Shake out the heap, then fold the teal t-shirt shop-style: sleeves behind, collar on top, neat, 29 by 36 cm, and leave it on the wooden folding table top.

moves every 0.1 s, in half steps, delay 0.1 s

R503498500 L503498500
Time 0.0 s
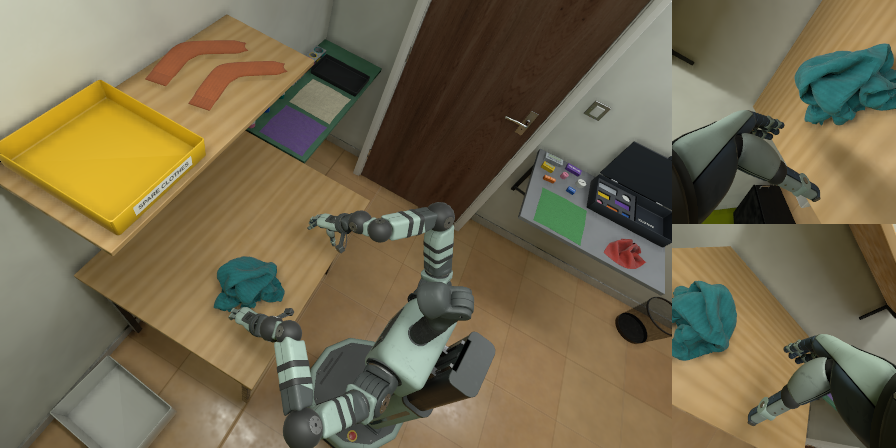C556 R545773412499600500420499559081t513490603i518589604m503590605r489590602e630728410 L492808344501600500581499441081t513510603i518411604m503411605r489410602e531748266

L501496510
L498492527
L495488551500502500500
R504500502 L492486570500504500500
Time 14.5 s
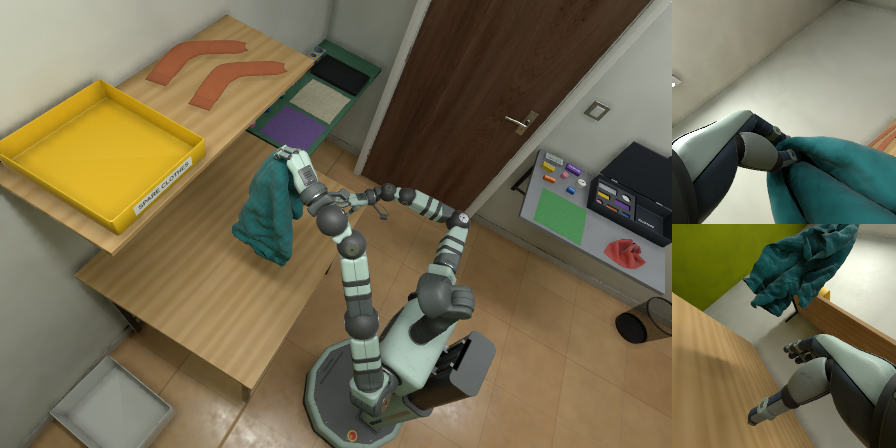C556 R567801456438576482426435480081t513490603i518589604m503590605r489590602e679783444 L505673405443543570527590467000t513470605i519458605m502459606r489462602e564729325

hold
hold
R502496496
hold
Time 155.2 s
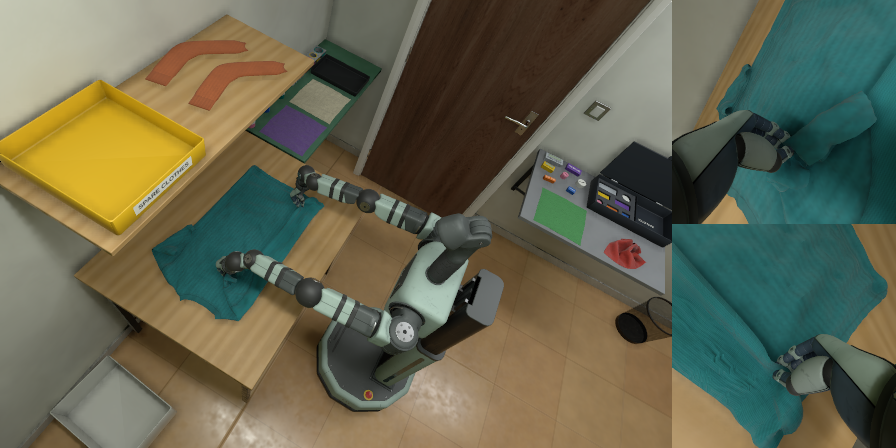C556 R534849492547584473427555541000t512540602i518548605m503547605r490543602e591783458 L469848403519597484573476436000t510459601i518451605m503451605r490457602e537774360

hold
hold
R509498497
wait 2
R507498496
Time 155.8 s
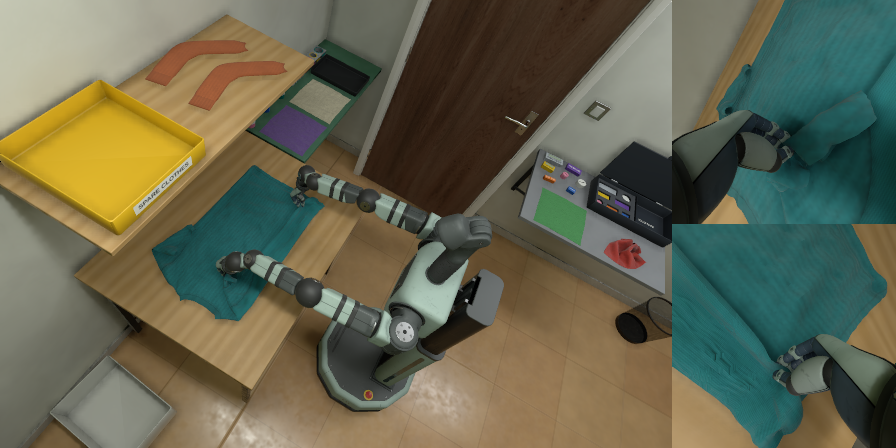C556 R535849492547584473427554542000t512540602i518548605m503547605r490543602e591782458 L469848403519597484573476436000t510459601i518451605m503451605r490457602e537774360

hold
Li499520491
Rt504515492i499488495m501497498r499504500 Lt505487493i499513494m501505497r499496501
Rt502494500i499502499m501507500r499512500 Lt503507501i500499499m500495499r499487501
Rt501479503i499512500m501513501r500517500 Lt502522504i500489500m500488500r500484500
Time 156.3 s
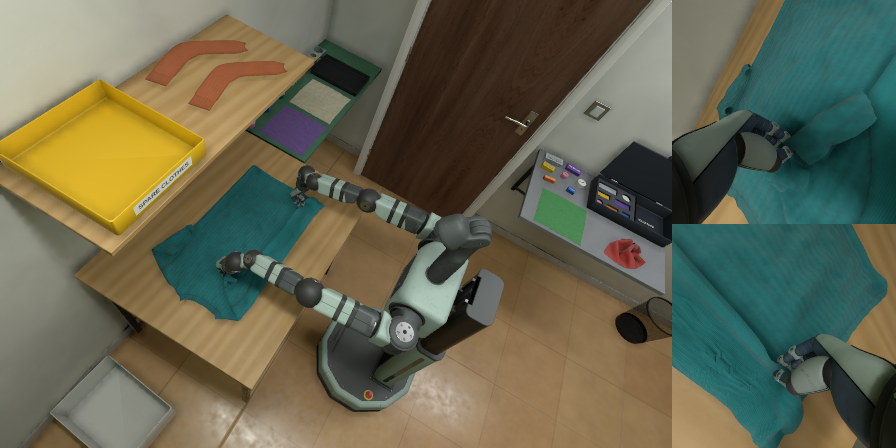C556 R535849492547584473427554542000t512540602i518548605m503548605r490544602e591782458 L469848403519597484573476436000t510459601i518451605m503451605r490456602e537774360

Rt501476503i499514500m500513500r501512500 Lt502526504i500487500m500488500
Rt500479502i499513500r501509500 Lt501522502i500487500m500490500r501492499
Rt500491500i500506500m500508500 Lt500509500i500495500m500496500r500495500
Ri500505501m500506501 Lt500502500m500499500r500497500
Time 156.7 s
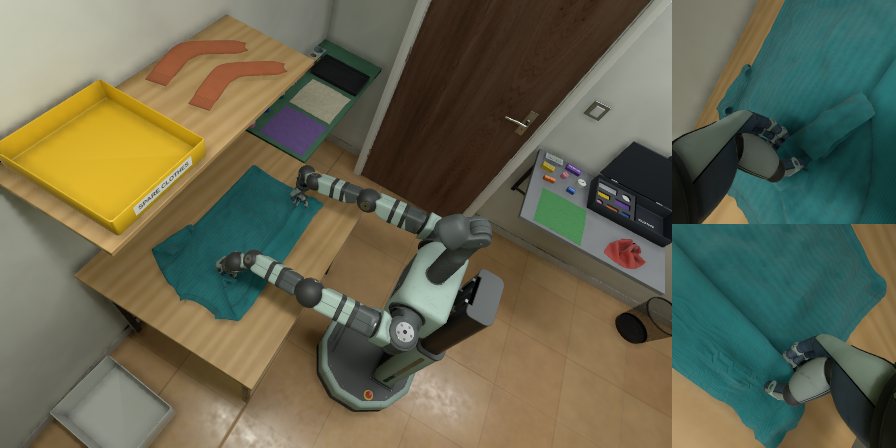C556 R535849492547584473427554542027t513519604i517559605m503559604r490559602e591782458 L469848403518597484573476436030t512482604i518439605m503439605r490441602e537774360

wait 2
Rt500501500i500505500m500505501 Lt500499500
hold
Rm500505502
Ri501505501
hold
R506502497499500501500t500499500i501505501m499506501r500501500 L503498500t500501500r500499500
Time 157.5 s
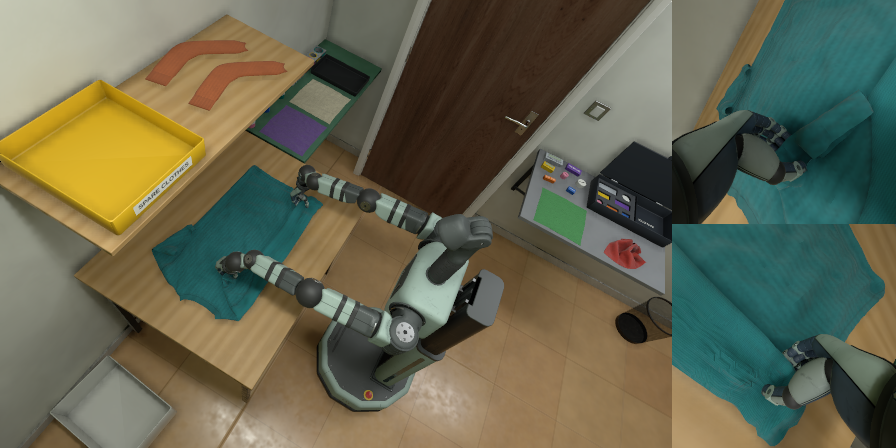C556 R535848492547584473427554542032t513517604i518562605m504561605r490562603e591782458 L470848403519597484573476436033t513483604i518438605m503438605r490438602e537775360

R501496501500500506500 L500490503503500503500
R496488504505498512500t500498501i500507501m499507501r500502500 L497480503505500506500t500502500i500498500m500498500r500498500
R490478507511498517500m500506501r500502500e502472511 L492468500508500509500r500498500
R488466511513500523500t500497500i500504500m500504500r500503500e512466522 L490462495508498512500t500502500
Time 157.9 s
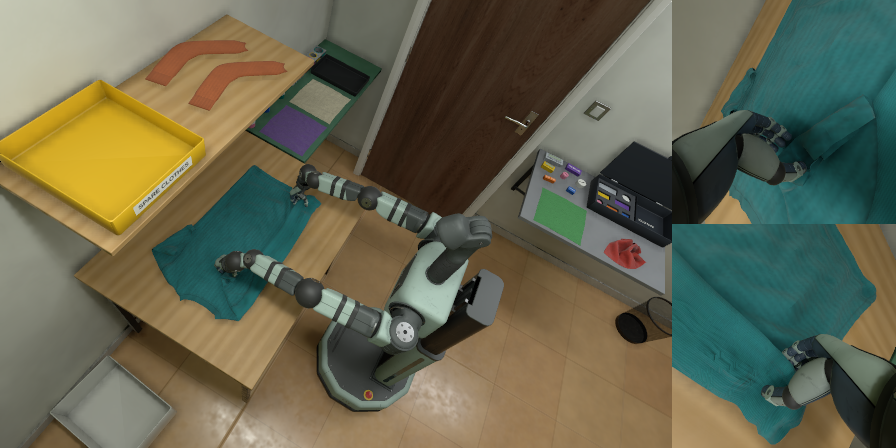C556 R533847493542587476424549542038t513516604i518567606m503567606r490563603e592780459 L468846404516598486573479435035t512484604i518437605m503437605r490437602e537773359

R488460514513500526500i500499499m501499499 L492456491511496515500t500503500i500498500m500498500r500498500
R490456515516498526500t500497500r500503500 L493456487512494516500t500502500
R488456514516498526500t500497500i500499499m500499499r500503500 L495458486514492515500t500503500i500497500m500497500r500497500
R487456515515500527500t500497500i500501500 L498458483514492515500t500501500i500498500m500499500r500498500e492478447
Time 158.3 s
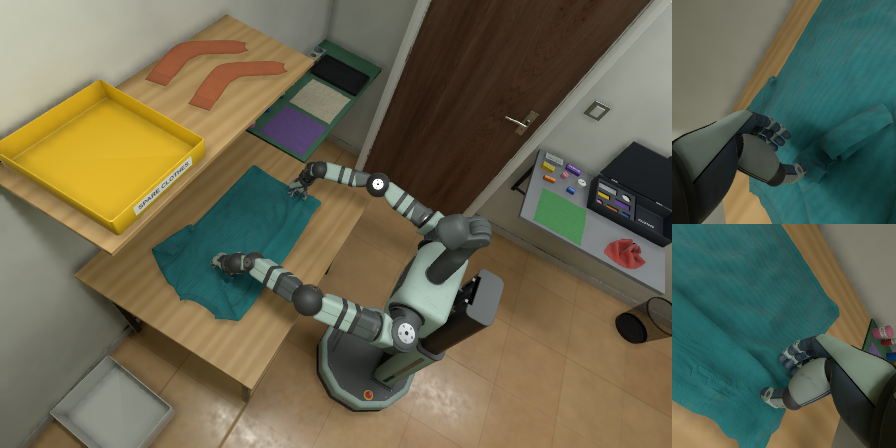C556 R529839497526596486416529546041t513513604i518567605m504567605r490566602e598770468 L465837403506600495577492437039t512487604i518435605m503435605r490435602e535764350

R487458515515500527500i500502500m500502500r500502500 L499460479509494513500t500503500i500497500m500497500r500497500
R487458518515500527500t500498500m500501500 L501462475508494512500t500502500i500499500m500499500r500499500
R489460518513500526500t500498500i500502500m500502500r500503500 L502464473508494509500t500504500i500497500m500497500r500497500
R491462519513500526500r500502500 L504464472507494507500t500501500i500499500m500499500r500499500
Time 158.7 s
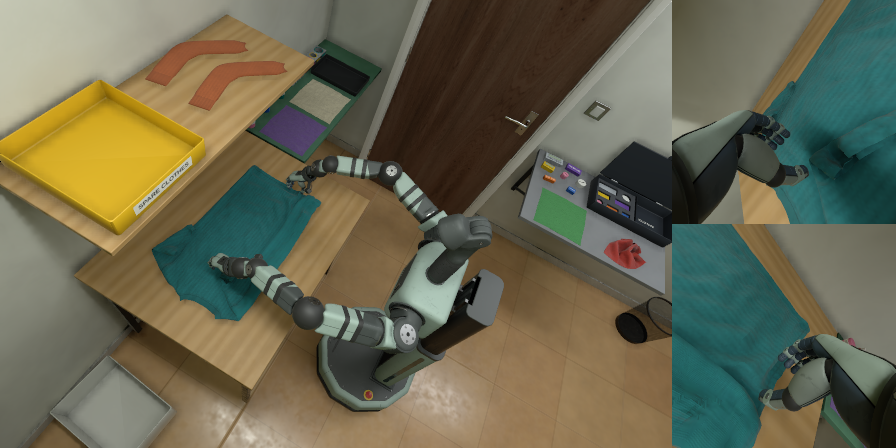C556 R525831501507600496413508548045t513510604i518568605m503569605r490568602e608763478 L464829398497600502580504441044t512489604i518433605m503432605r490432602e534758338

R492466515512500522500t500498500i500502500m500502500r500502500e525502521 L505472476503494506500t500503500i500497500m500497500r500497500
R495476510508500514500 L504480480501496504500
R500488506504500507500 L502488490
L500494497501500501500
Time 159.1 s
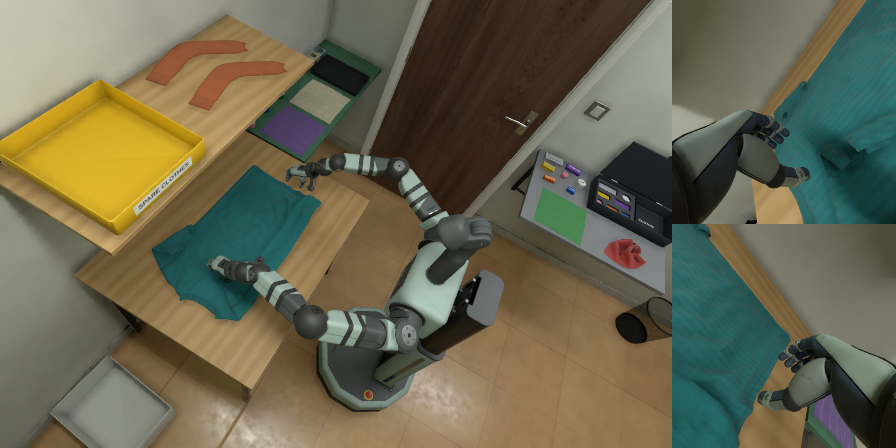C556 R523825504493600504413492548049t513509604i518570605m503570605r490571602e615762483 L465824394493600505582508444049t512492604i518430605m503430605r489429602e535754331

hold
hold
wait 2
R500500500
hold
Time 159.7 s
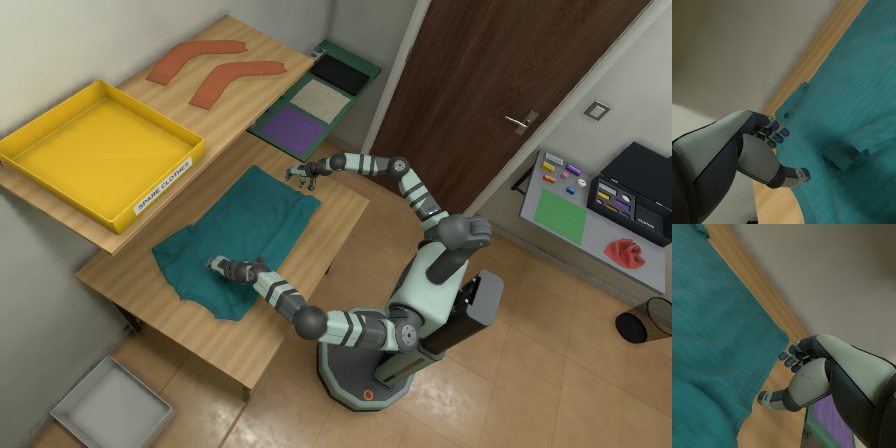C556 R523824505493600504413492548049t513508604i518570605m503570605r490571602e615762483 L464824394493600505582509444050t512492604i518430605m503429605r489429602e535754330

R500500500
hold
hold
hold
B502500500
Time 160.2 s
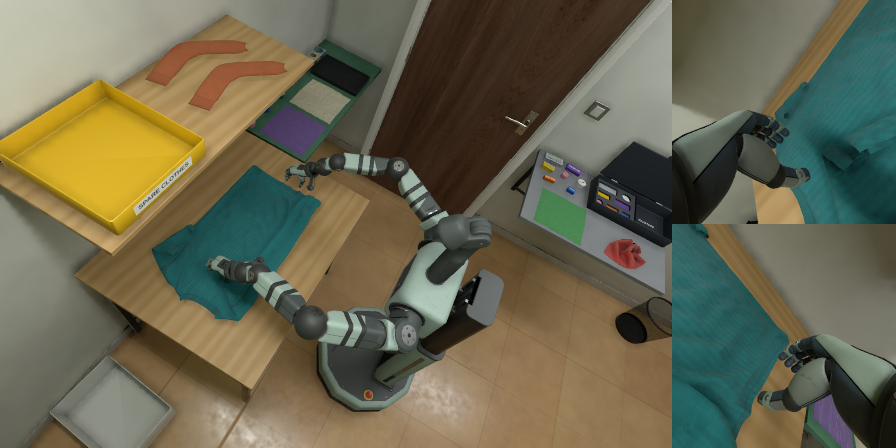C556 R522825505493600504413492548049t513508604i518570605m503570605r490571602e615762483 L464824394493600505582509444050t512492604i518430605m503429605r489429602e535754330

B507500500
B516501500
L500502500 B524501500
B532501500
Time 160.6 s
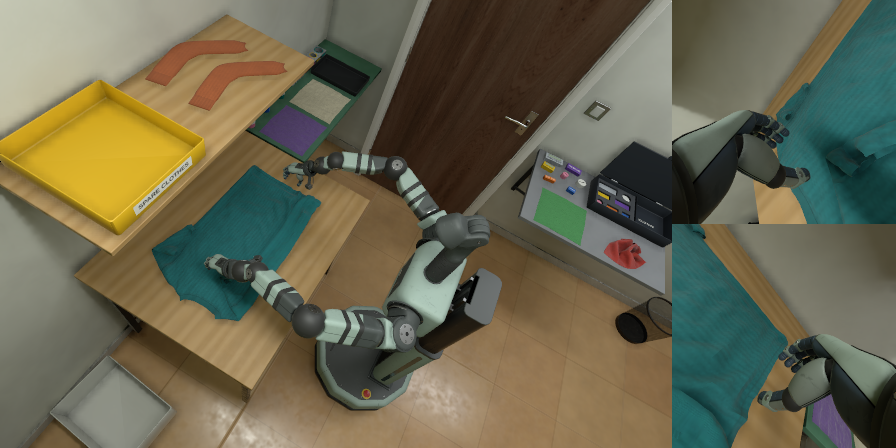C556 R519824506493600504413492548049t513508604i518570605m503570605r490571602e612762484 L461823396492600505582509443050t512492604i518430605m503429605r489429602e533754332

B538501500
B544501499
B547502499
B549502500
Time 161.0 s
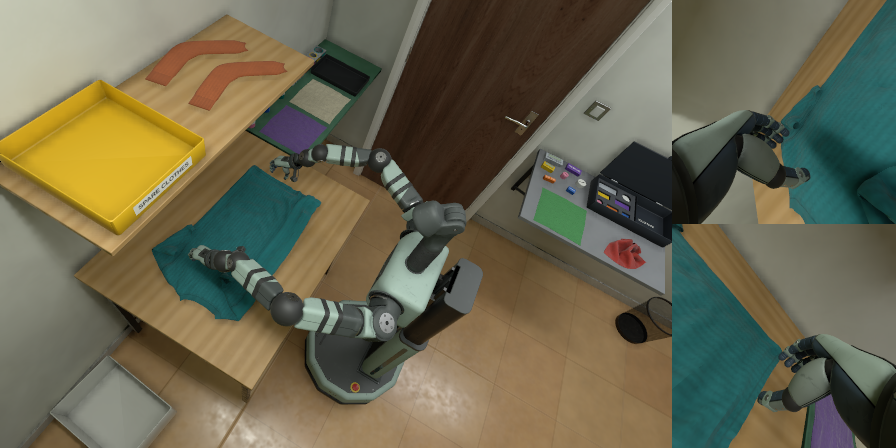C556 R504825515493600504413492548049t513508604i518570605m503570605r490571602e598762491 L446824404493600505582509443050t512492604i518430605m503429605r489429602e519754339

B550502500
B550501500
B548501499
B544501499
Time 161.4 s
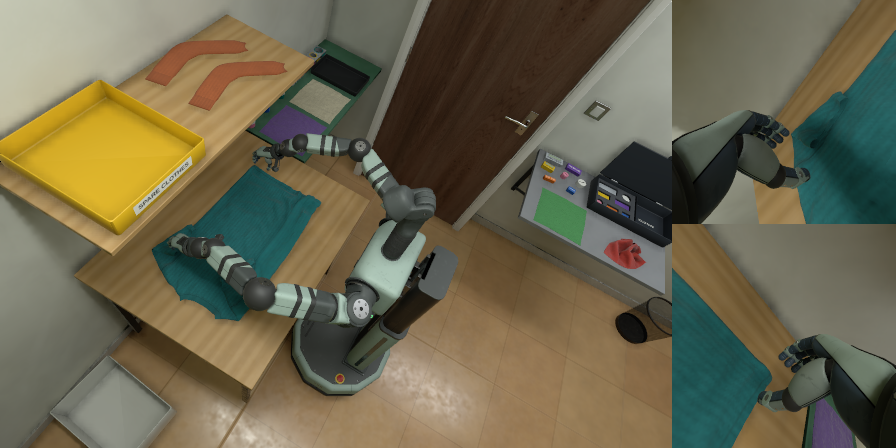C556 R485825524493600504413492548049t513508604i518570605m503570605r490571602e579762501 L427824414493600505582509443050t512492604i518430605m503429605r489429602e500754348

B539502500
B534502500
B526501500
B519500500
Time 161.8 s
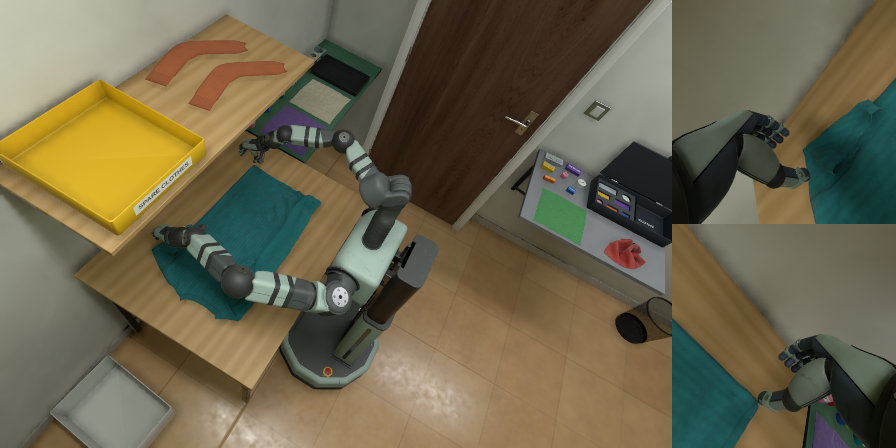C556 R471825532493600504413492549049t513508604i518570605m503570605r490571602e565762509 L413824421493600505582509443050t512492604i518429605m503429605r489429602e485754356

B511500500
hold
hold
hold
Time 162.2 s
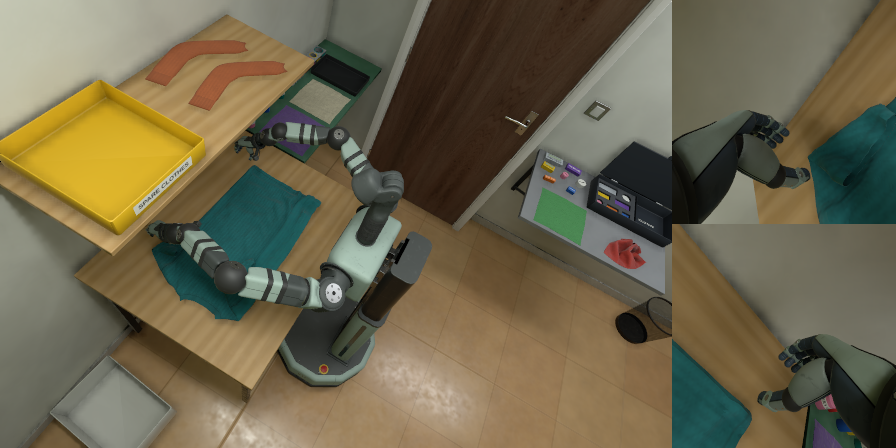C556 R467825534493600504413492549049t513508604i518570605m503570605r490571602e560762512 L409824423493600505582509443050t512492604i518429605m503429605r489429602e480754359

hold
hold
hold
hold
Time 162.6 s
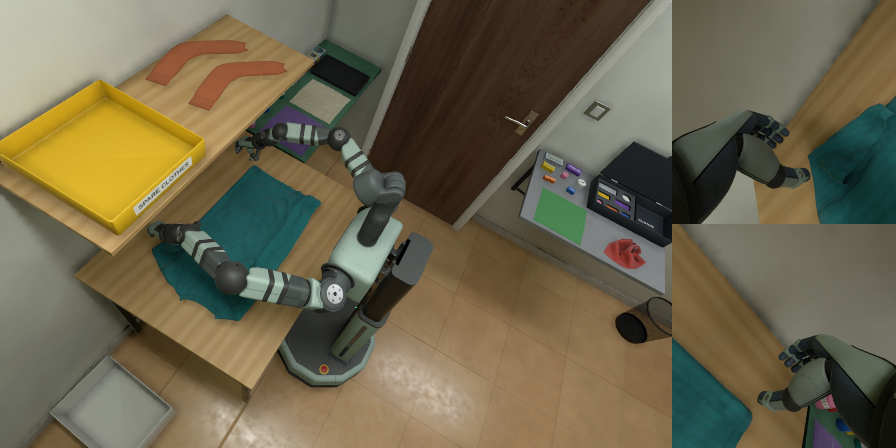C556 R467825534493600504413492549049t513508604i518570605m503570605r490571602e560762511 L409824423493600505582509443050t512492604i518429605m503429605r489429602e480754359

hold
hold
hold
hold
R501508499e494512497 L503508500e498514507
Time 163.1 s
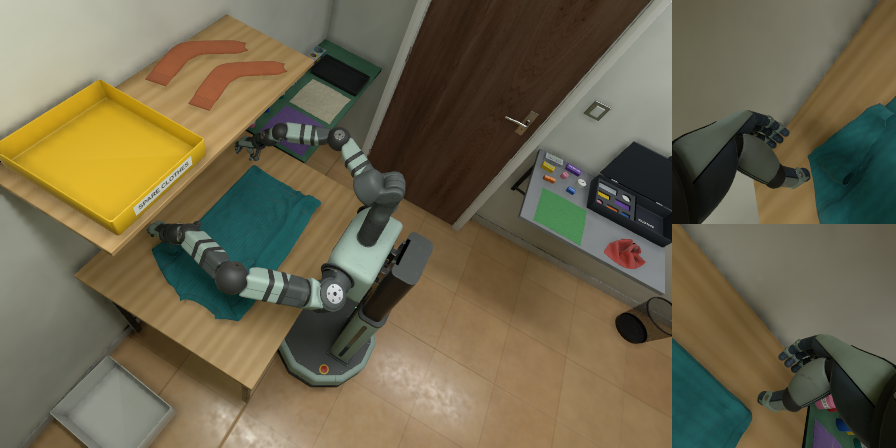C556 R468825534493600504413492549049t513508604i518570605m503570605r490571602e560762511 L409824423493600505582509443050t512492604i518429605m503429605r489429602e480754359

R503524497e494528497 L503524500e498530507
R504540499e494544497 L501540499e498544507
R503546500e494548497 L501546499e498548507
R501544499e494548497 L501544499e498548507
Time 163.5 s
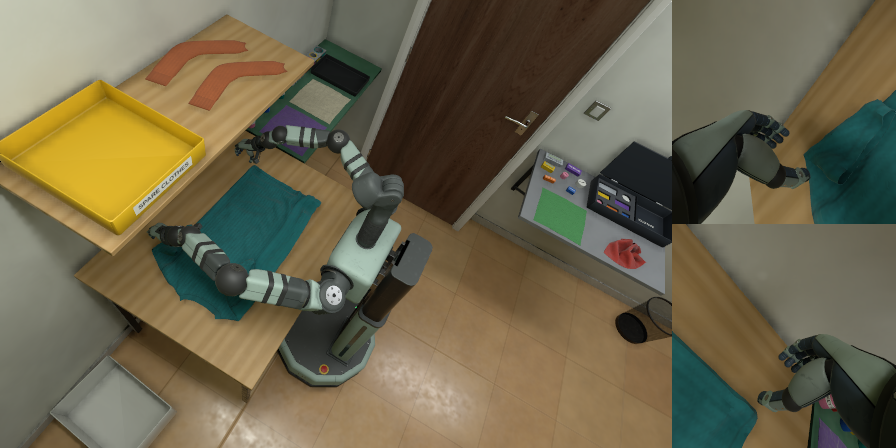C556 R468830534493600504413492549049t513508604i518570605m503570605r490571602e560767511 L409829423493600505582509443050t512492604i518429605m503429605r489429602e480759359

R501534499e494542497 L504534499e500542506
R504518499e494528497 L504518499e500528506
hold
hold
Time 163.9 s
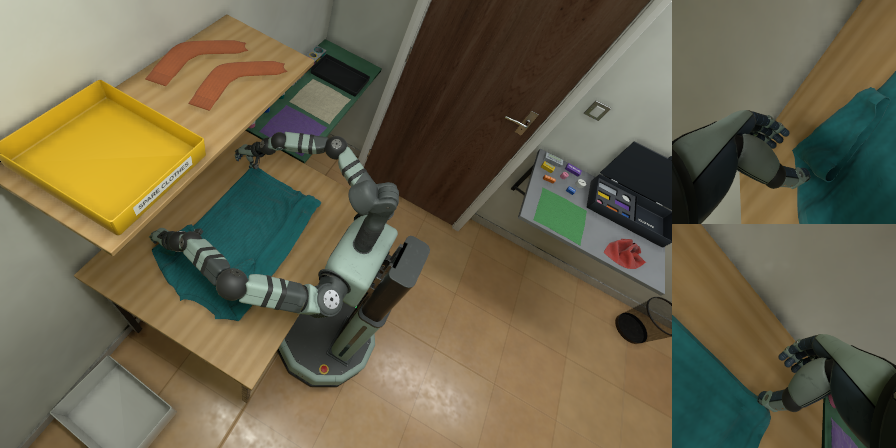C556 R467837534493600504413492549049t513508604i518570605m503570605r490571602e560775511 L409837423493600505582509443050t512492604i518429605m503429605r489429602e480767359

hold
L501500499
Rt500501500i500499500m500499500 Lt501499500i500501500m500501500r500501500
R504502502r500499500 L497502503500502500500
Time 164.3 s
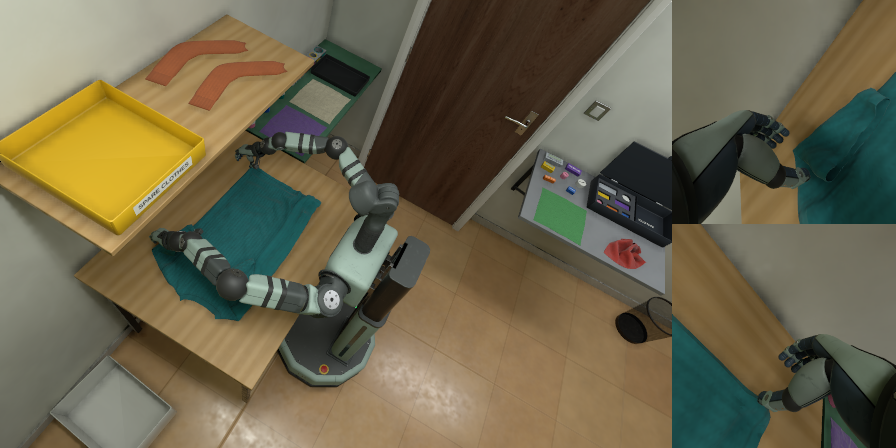C556 R468837534493600504413492549049t513508604i518570605m503570605r490571602e560774511 L409836423493600505582509443050t512492604i518429605m503429605r489429602e480766359

R507506505499500499500 L491508508499504499500t500498500
R512514510499500496500r500497500 L480516513497508497500t500497500i500501500r500502500
R515520513497500494500t500507500i500496500m500498500r500495500 L471522519496510496500t500493500i500504500m500502500r500503500
R516524515497500494500t500502500i500498500r500499500 L468526521496512496500t500498500i500502500r500502500
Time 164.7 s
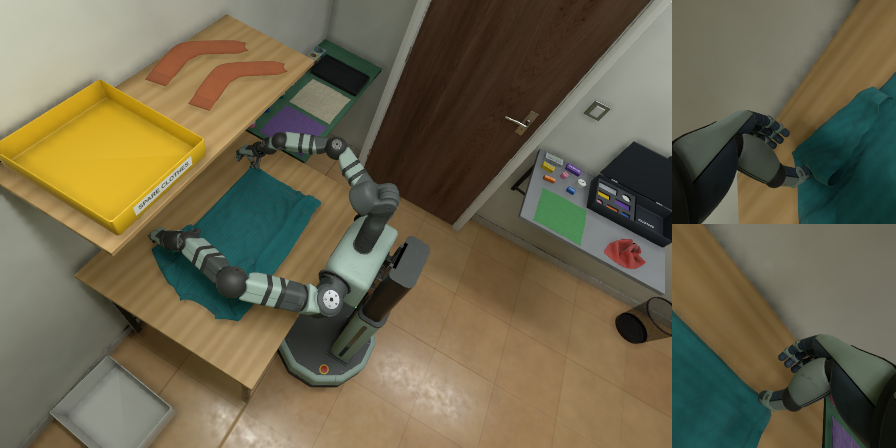C556 R469839535494600503413494549048t513509604i518570605m503570605r490570602e560775511 L407838425494600504580507441048t513491604i518430605m503430605r490430602e479769363

R516526515497500494500t500504500i500496500m500495500r500497500 L472528520499512496500t500496500i500503500r500502500
R514530512497502494500t501510499i500494500 L478532515499508496500t500501500i500501500m500502500r500501500
R510536507t500499500i499500500m500499500r500499500 L487536509496504496500
R507534505499500499500t500499500i499500500m500499500 L493536507
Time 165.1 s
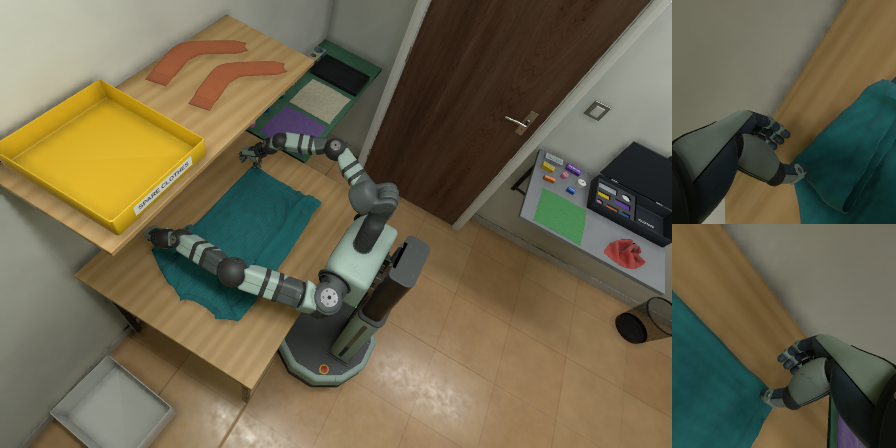C556 R471845538499600501413498549038t513515604i518565605m503566605r490566603e559778512 L400845429498600502575503434041t513487604i518433605m503432605r490433602e478779375

R506526503499500499500i500501500r500499500 L497528503499500499500
R504516499t500499500 L501516499499500499500
hold
hold
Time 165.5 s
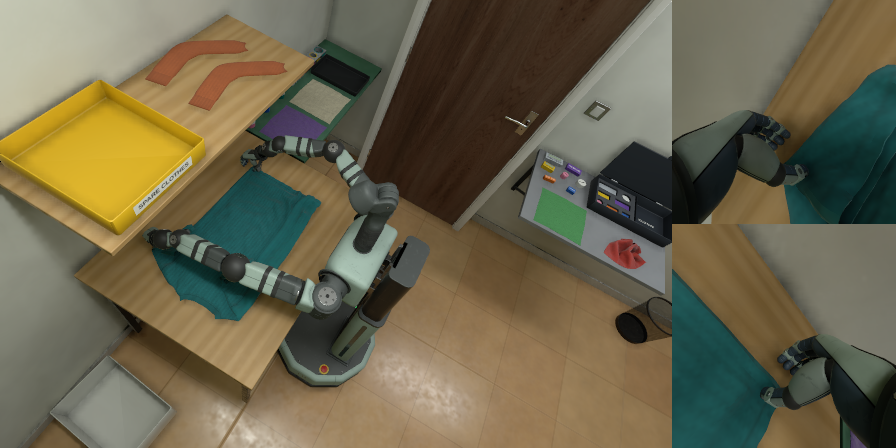C556 R472851539500600500413500549038t513514604i518565605m503565605r490565603e559781512 L399851430500600500575500434042t513488604i518434605m503433605r490433602e479788382

hold
L506498497
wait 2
R501498499 L507498496
hold
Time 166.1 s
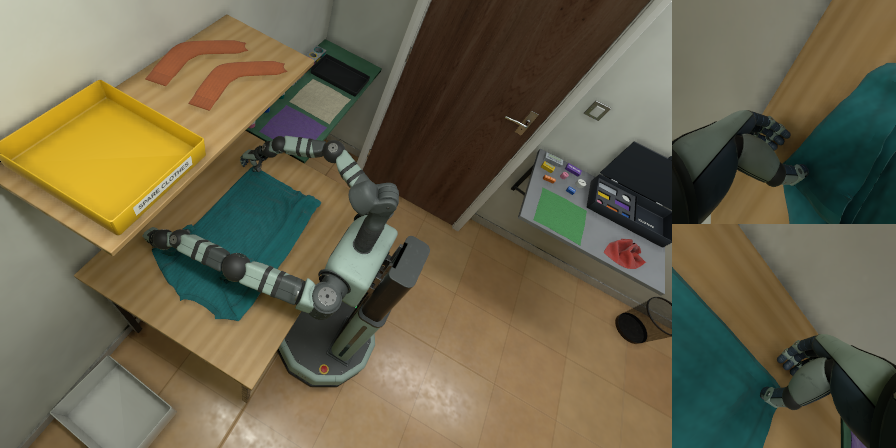C556 R472851539500600500413500549038t513514604i518565605m503565605r490565603e559781512 L399851430500600500575500434042t513488604i518434605m503433605r490433602e480788382

hold
hold
hold
R501502499 L506502497
R503504497 L506504497
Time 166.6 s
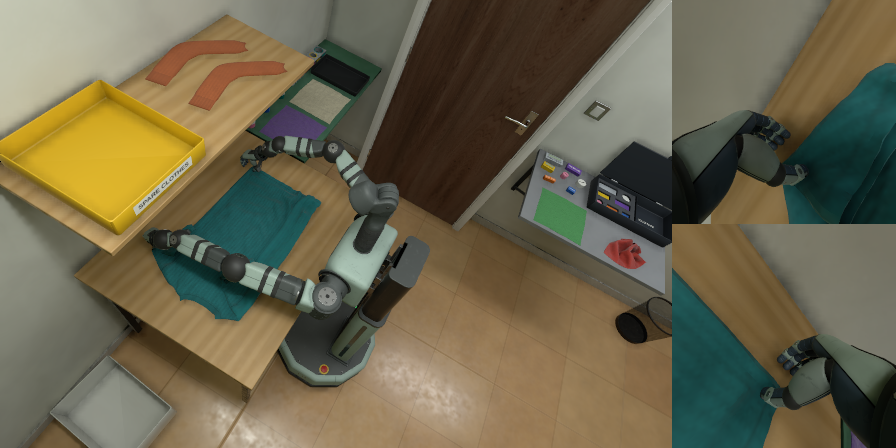C556 R472851539500600500413500549038t513514604i518565605m503565605r490565603e558781512 L399851430500600500575500434042t513488604i518434605m503433605r490433602e479787382

R503504497 L506504497
R503506497 L506504497
L504506499
L503506497
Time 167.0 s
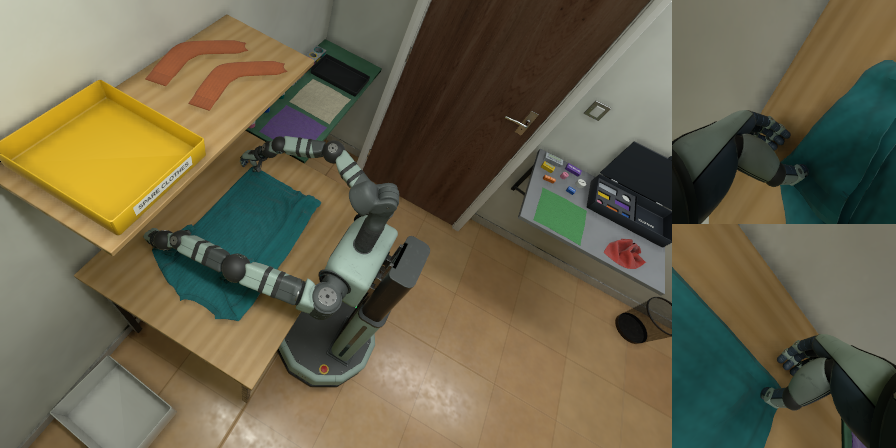C556 R472851539500600500413500549038t512514604i518565605m503565605r490565603e558781512 L399852430500600500575500434042t513488604i518434605m503433605r490433602e479788382

L504506499
L506506497
R501508499
hold
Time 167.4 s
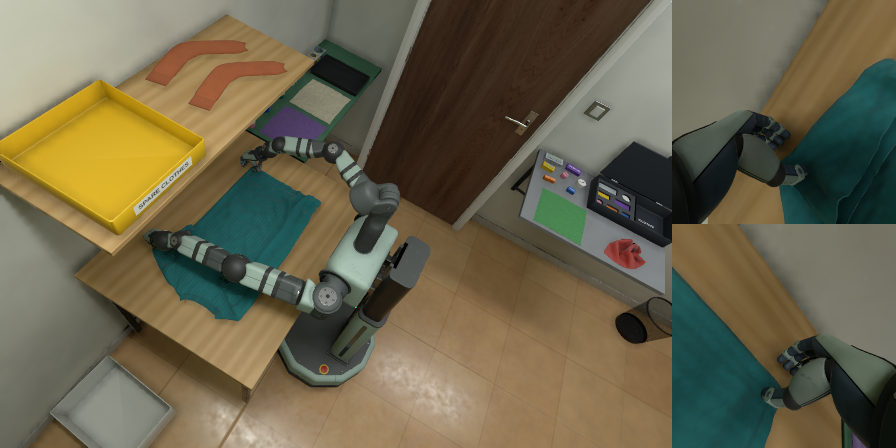C556 R472851539500600500413500549038t512514604i518565605m503565605r490565603e558781512 L399853430500600500575500434042t513488604i518434605m503433605r490433602e480789383

L504506499
R504506499t501502500i500498500m500498500r500498500 L504508499t500498500i500502500m500502500r500502500
Rt501504500m500499500r500496500 L506506497t500496500m500501500r500506500
R506506497t501500500i500500501r500498500 L507506496t500500501i500501500r500503500
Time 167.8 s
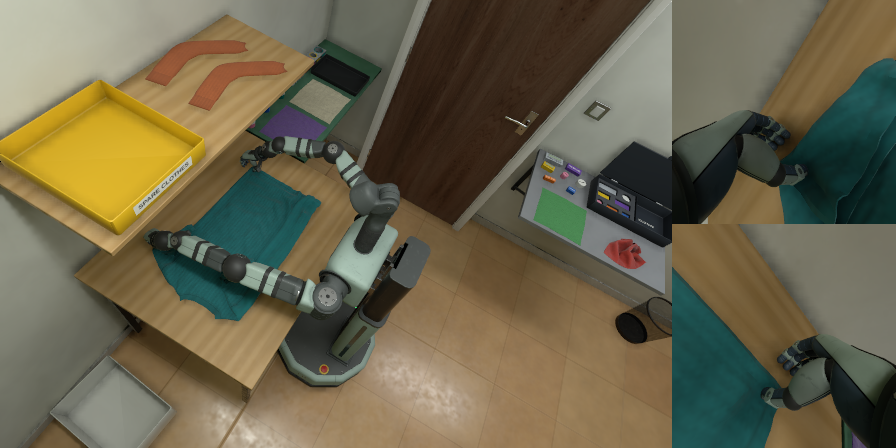C556 R472851539500600500413500549037t512514604i518564605m503564605r490564603e558781511 L399853430500600500575500434041t513487604i518434605m503434605r490434602e480789383

Rt500503500i500497500m500497500r500498500 L506506495t500498500i500503500m500503500r500502500
R504506496t500504500i500495500m500495500r500497500 L506506495t501495500m500502500r500503500
R507506496 L506508495t500501500i499500500m501500500r500501500
Rt501504500i500494500m500495500r500495500 L507506496t500498500i500502500m500502500r500504500
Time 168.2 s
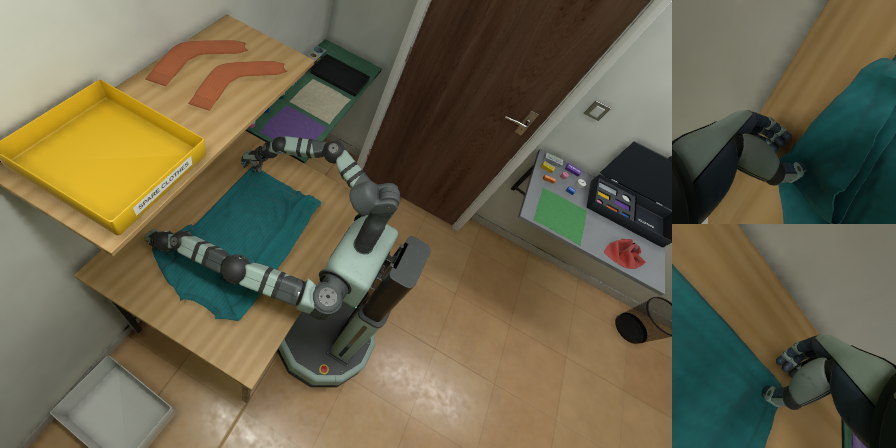C556 R473851538500600500413500549031t512517604i518561605m503560605r490560603e558781512 L400853429500600500575500434035t513484604i518437605m503436605r490438602e479788381

R506506497t501503500 L507506496t500496500i500505500m500505500r500504500
R506506497t501503501i500495500m500496500r500496500 L506506495i500505500m500505500r500506500
R506506497t501503501i500497500m500497500 L506506495i500505500m500505500
R506506497t500503500i500496499m500496500r500496500 L506506495t500497500i500505500m500505500r500505500
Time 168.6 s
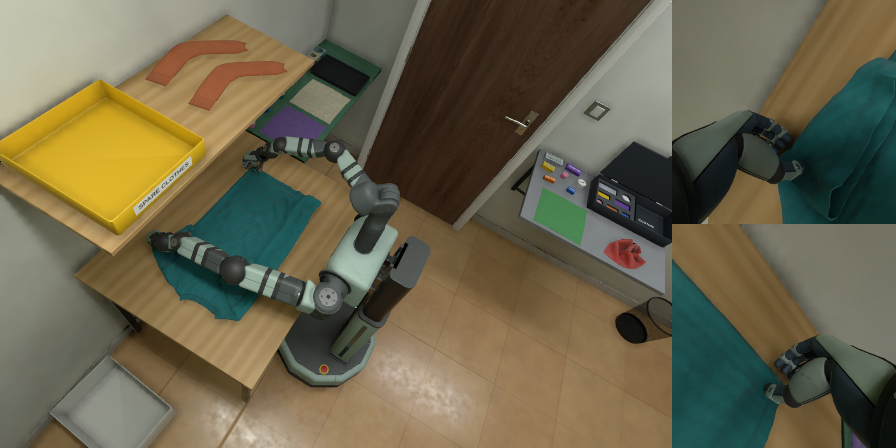C556 R473851538500600500413500549023t512520604i518555606m503556605r490556603e559781512 L400853429500600500575500434027t513481604i517441605m503440605r490443602e479786379

R506506497t500505500i500497500 Li500505500m500505500
R506506497t500505500i500496500m500496500r500496500 L506506497t500496501i500505500m500505500r500505500
R506506497 L507506496i500505500m500505500
R506506497t500505500i500496500m500496500r500496500 Lt500495500i500505500m500505500r500504500
